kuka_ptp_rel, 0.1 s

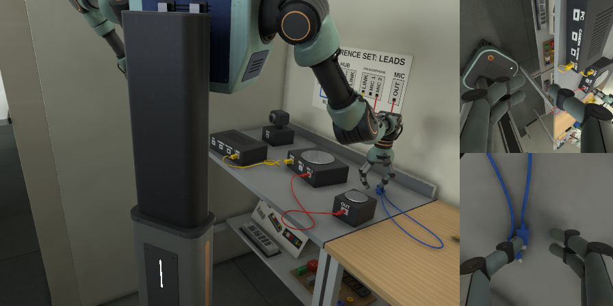R joints 20 26 61 24 -84 -124, 500 -452 37, 0 0 -100, -37 93 0, 34, tips 0 -26 145, 12 25 146, -12 25 146. L joints -55 111 107 163 -26 89, 375 346 178, 13 -57 -81, 59 -62 52, 30, tips 0 24 146, 12 -23 147, -12 -23 147. Torso joints 896. Base. Camera -731 -450 608, 83 39 -39, 44 -90 3

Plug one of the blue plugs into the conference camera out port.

R: PTP_REL {A1 0.20, A2 -0.27, A3 -1.00, A4 -0.23, A5 0.77, A6 -0.27}
R: GRIP(34.0)
L: PTP_REL {A1 0.02, A2 -0.01, A3 0.02, A4 -0.06, A5 0.00, A6 0.06}
L: GRIP(30.2)
